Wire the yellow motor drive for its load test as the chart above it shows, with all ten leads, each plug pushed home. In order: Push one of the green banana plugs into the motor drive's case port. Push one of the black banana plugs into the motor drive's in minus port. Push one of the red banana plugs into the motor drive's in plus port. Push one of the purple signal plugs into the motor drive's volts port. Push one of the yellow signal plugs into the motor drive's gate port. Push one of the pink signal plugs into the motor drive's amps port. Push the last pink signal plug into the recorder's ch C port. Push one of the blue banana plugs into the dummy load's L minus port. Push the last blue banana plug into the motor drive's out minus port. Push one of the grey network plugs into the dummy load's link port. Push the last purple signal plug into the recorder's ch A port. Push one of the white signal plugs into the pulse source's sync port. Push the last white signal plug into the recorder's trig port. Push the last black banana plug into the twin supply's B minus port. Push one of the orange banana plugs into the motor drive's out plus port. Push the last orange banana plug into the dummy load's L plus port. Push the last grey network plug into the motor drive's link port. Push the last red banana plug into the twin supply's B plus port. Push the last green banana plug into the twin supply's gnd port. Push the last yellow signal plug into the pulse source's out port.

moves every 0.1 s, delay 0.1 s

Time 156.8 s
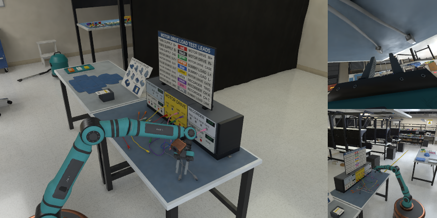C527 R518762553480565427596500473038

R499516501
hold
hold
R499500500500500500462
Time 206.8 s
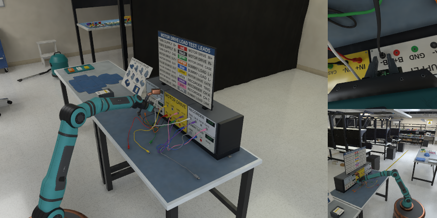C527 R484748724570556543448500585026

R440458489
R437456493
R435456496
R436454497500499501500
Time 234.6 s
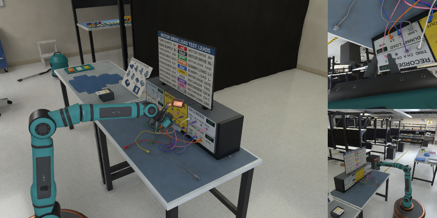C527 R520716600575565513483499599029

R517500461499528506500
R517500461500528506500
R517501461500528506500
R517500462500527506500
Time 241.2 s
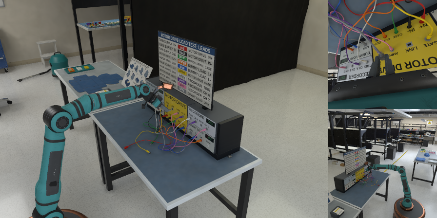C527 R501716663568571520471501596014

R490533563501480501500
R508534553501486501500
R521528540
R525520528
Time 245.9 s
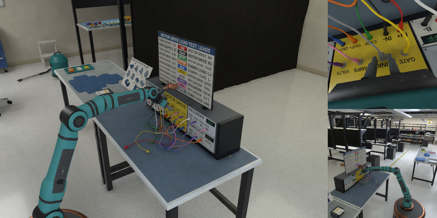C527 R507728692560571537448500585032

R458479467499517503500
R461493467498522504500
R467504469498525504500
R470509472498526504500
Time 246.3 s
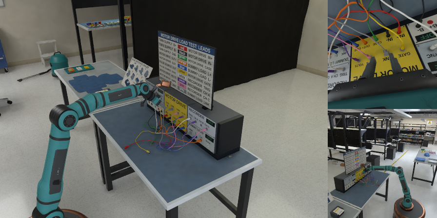C527 R495721683563572528460499592038

R473511472498527505500
R475510474499527505500
R476511475499528505500
R477512475499528505500
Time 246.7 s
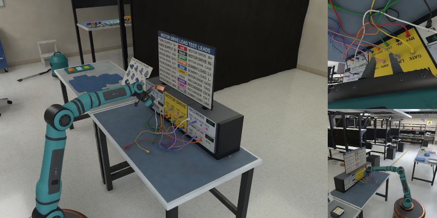C527 R486724675564576510486499599038

R477512476499528505500
R476512476500527505500
R476511477500527505500
R476512476501527505500
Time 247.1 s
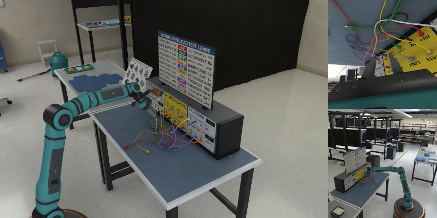C527 R479728668561579492515499599038

R476512477501528505500
R476512477501528505500
R475512478501528505500
R475512478502527505500
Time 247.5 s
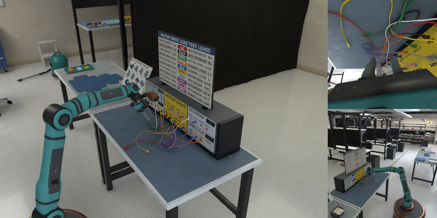C527 R472732661552582477542499591038

R475512478503527505500
R475512478503527505500
R475511479503527505500
R475512479503527505500
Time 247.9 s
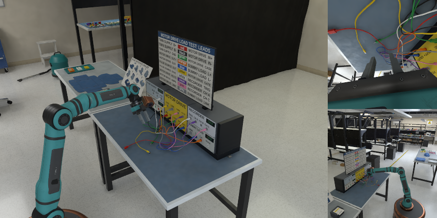C527 R465735654540585466566499575038

R475512480503527504500
R475512480504528504500
R475511480504528503500
R475511480504527503500
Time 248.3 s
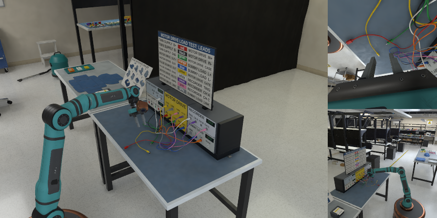C527 R457739648526588460584499554038

R475511480504527502500
R475511481505527502500
R474511481505527502500
R474511481505527502500
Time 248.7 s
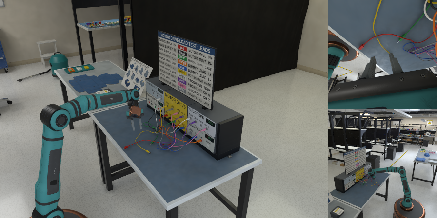C527 R450743643513590459596499528038

R475511482505527501500
R475510482505527501500
R475510482505527500500
R475511482505527500500
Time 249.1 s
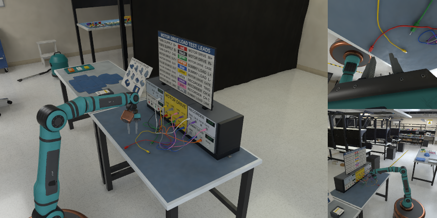C527 R442747637500593462600499499038

R476510482505526500500
R477510483504524500500
R481508486503520500500
R485506489503515499500
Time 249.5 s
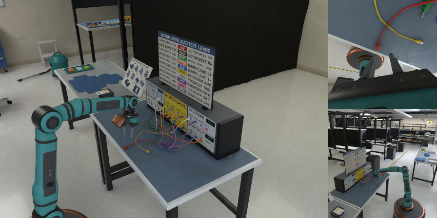C527 R435750632491594468596500472038

R490503493502510500500
hold
hold
hold
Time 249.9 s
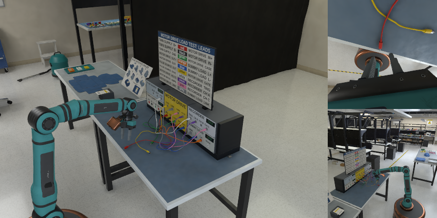C527 R432752629487595472591500459038

hold
R500509499
R500520498
R500533498
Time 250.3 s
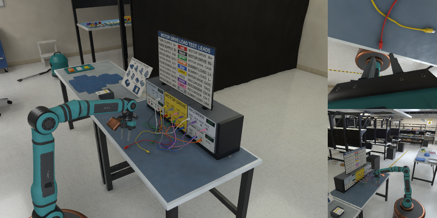C527 R432753629487595472591500459038

R499539498
R499537499500500499500
R499530499
R499519499
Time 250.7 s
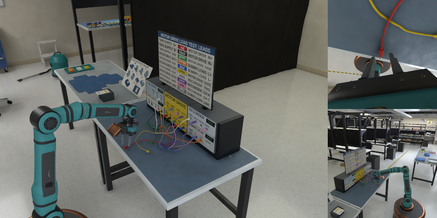C527 R432764629487595472591500459038

hold
hold
R500500499500500500462
hold
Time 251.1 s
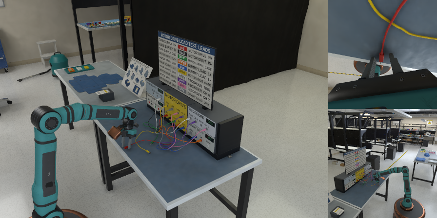C527 R431768629487595472591500459038

hold
hold
R500498499500499500500
R502496498500495500500
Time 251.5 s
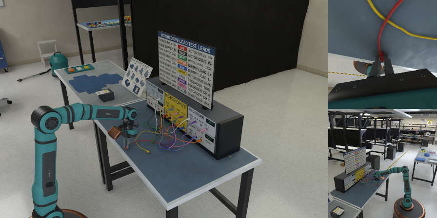C527 R432768629487595472591500459011

R504493497500491500500
R507491495500485500500
R510491493500481500500
R512494492500477500500
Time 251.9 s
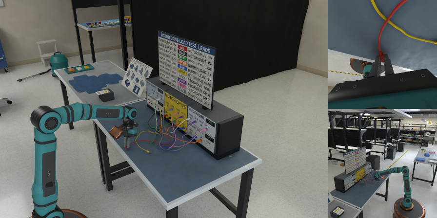C527 R433767628489595471594500466011

R513496492500476500500
R513498492500475499500
R513498492500475499500
R513499492500475499500
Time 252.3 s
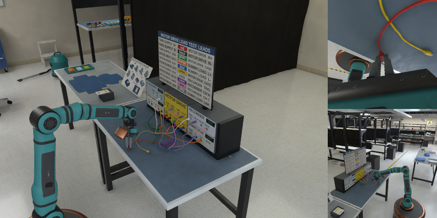C527 R437766626497595469600500493011

R513499492500476500500
R512502492500478500500
R511504493500480500500
R509505494500483499500
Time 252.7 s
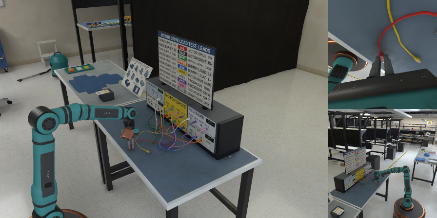C527 R441766624504595469599501515011

R507505496500487499517
R504503497500491499500
hold
hold
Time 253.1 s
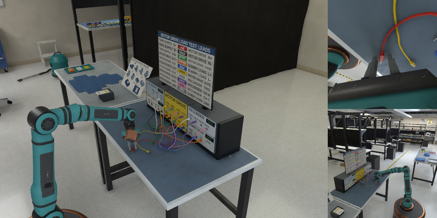C527 R443768623509595470595500530028

R500498499
R500489500499500500500
R499479501497500499500
R499474502491500497500
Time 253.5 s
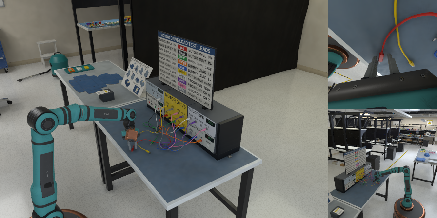C527 R444767622510595470595500532028

R498475504486500495500
R498480505482501494500
R498484506482500494500
R498487504484500495500
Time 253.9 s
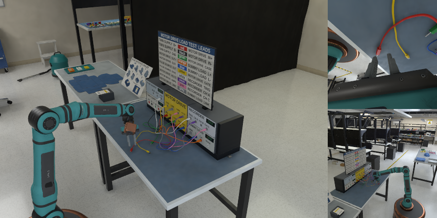C527 R443760624514589457595500532028

R498490503488500496500
R499493501492500497500
R499495501
hold
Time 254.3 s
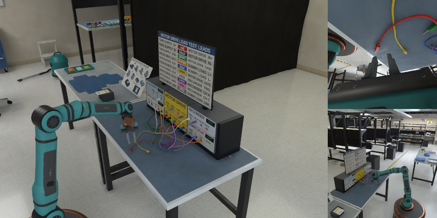C527 R443757625518583447595500532028

hold
hold
R499501498497503499504
R498503496494507498500
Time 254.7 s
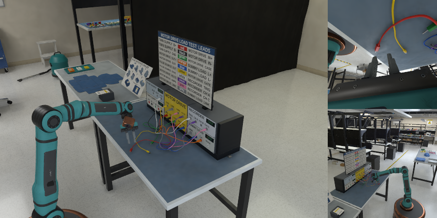C527 R443757625519582446595500532028

R498506495489511497500
R497507494485514497500
R497508494483516497500
R496508494482517497500
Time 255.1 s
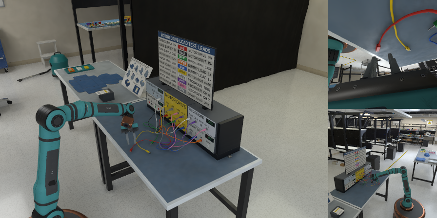C527 R442758624515576437597500524032

R496509494482516498500
R496511494484515499500
R496516496488511500500
R498519497492507500500
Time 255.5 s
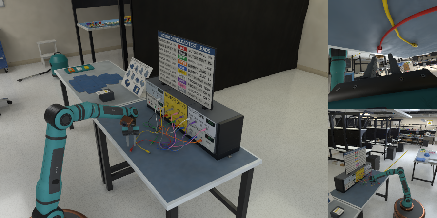C527 R441761622505563423600500507032

R498516498
R499510498498502500500
hold
R499501499500501500468
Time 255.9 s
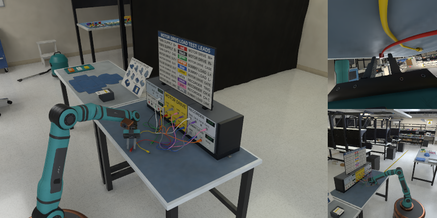C527 R441767622501557418600500501032

hold
R500499499500500500500
R500499499
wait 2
R499485500
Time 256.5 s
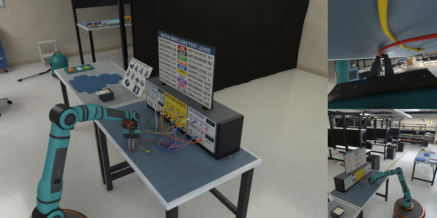C527 R441767622500557418600500500011

R498471504500498500500
R494461516500492500500
R490460531500485500500
R486466544500479500500
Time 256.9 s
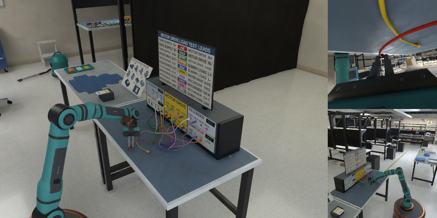C527 R440761623502557418600500502011

R483473552500475500500
R482478556500474500500
R481480558500473500500
R481481559500473500500
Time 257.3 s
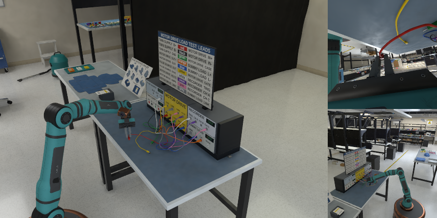C527 R436752638520557421597500525011

R481482559500472500500
R481481559500472499500
R481481559501472499500
R481481560501473499500
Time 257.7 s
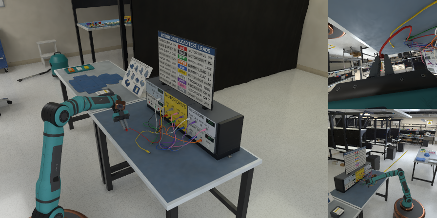C527 R431747654539557428588501548011

R480481560501473500500
R480482560501472500500
R482481559501472500500
R486482555501472500500
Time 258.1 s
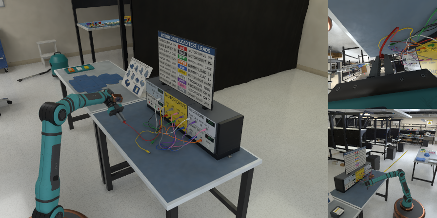C527 R424741674560557444568500573011

R492483549501472500500
R500485541500472500500
R508486533501472499500
R515486526501472499500
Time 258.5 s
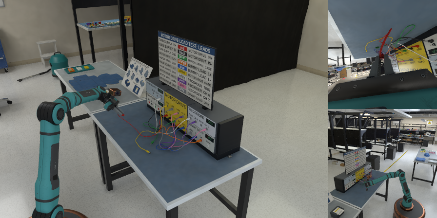C527 R420737689572557461547501588011

R520487521501472499500
R523487517501472500500
R525488516501472500500
R525488515501472500500
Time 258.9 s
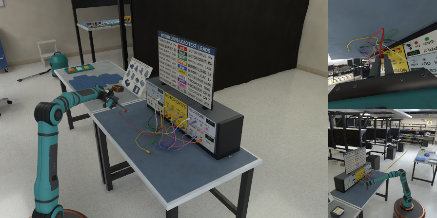C527 R425733698581557486517501599011

R524488515501472500500
R524488515501472500500
R524487515501472500500
R524488516501472500500
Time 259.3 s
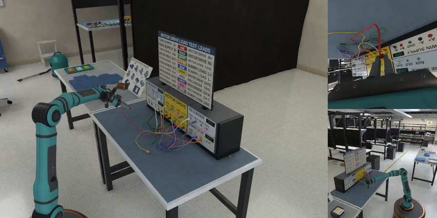C527 R432730704582557510488501599011

R526491517501473499500
R533500521502475500500
R543510526502478500500
R551524530501484500500
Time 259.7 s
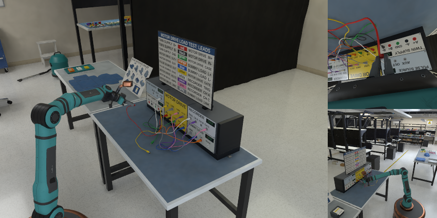C527 R438728709577557529464501593011

R556533531501490500500
R557540531
R557542531
R555542530
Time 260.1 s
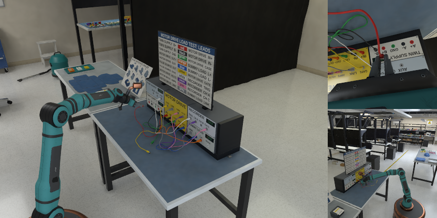C527 R455736720570557542448500585011

R552539528
R544529524
R535519519
R523509511
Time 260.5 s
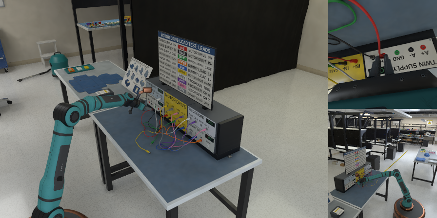C527 R471749729570557543448500585011

hold
hold
R501498500
hold
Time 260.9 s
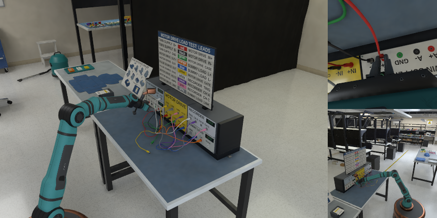C527 R476751732570557543448500585011

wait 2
R503498500
R505498502
R507498503
R508498504
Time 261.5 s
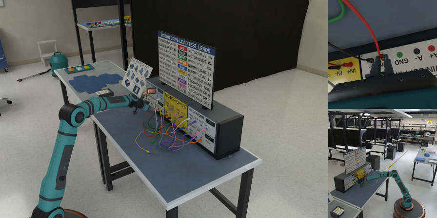C527 R477751733570557543448500585011

R508498503
R508498503
hold
hold
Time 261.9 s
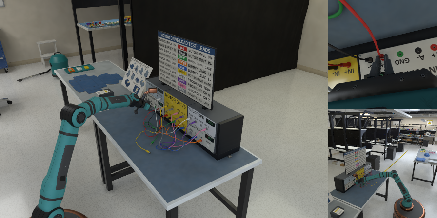C527 R479751734570557543448500585011

hold
R501499500
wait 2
R504499501
R506499503
